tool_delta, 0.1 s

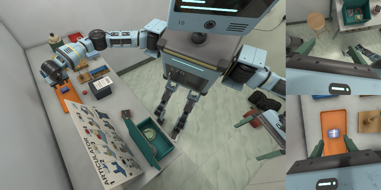R -521 684 593, -30 91 30, 71 0 70, 64. L 390 498 169, -49 86 -12, -24 0 97, 110. Base. Camera 781, 1 80 60, 100 -1 0

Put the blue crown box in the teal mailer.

R495501510497500505500 L500500500 B500500500
